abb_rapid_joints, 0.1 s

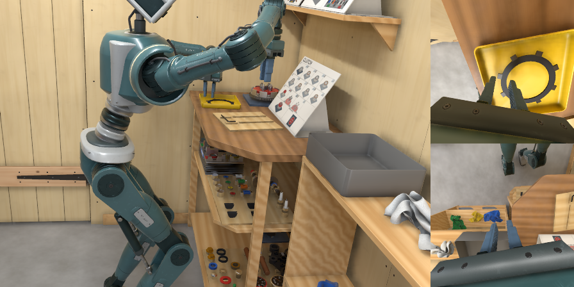R joints 130 56 -99 107 -61 107 54, 380 -256 1128, -1 0 -100, 0 100 0, 20. L joints 84 70 -89 80 -91 85 -117, 474 476 880, 0 0 -100, 79 -61 0, 29. Torso joints 350. Base. Camera -259 -1431 1388, 36 87 -35, 93 -36 7
T_ROB_R: MoveAbsJ [129.7,55.9,-99.0,107.2,-61.2,106.6,53.9], vmax, fine, tool0;
T_ROB_R: g_MoveTo 20.0;
T_ROB_L: MoveAbsJ [84.4,69.6,-89.2,80.3,-91.1,85.3,-116.9], vmax, fine, tool0;
T_ROB_L: g_MoveTo 28.7;
Set_torso [350.0];
Set_base [0.0,0.0,0.0];

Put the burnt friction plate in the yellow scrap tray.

T_ROB_L: MoveAbsJ [87.5,72.1,-87.3,86.6,-90.7,90.2,-113.2], vmax, fine, tool0;
Set_base [0.0,0.2,0.0];
